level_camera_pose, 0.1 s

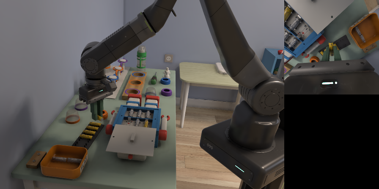R -140 468 757, 0 100 0, -66 0 -75, 13. Base. Camera 585, 2 45 89, 100 -4 0
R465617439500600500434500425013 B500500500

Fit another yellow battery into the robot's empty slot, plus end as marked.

R475616443500600500411500454000
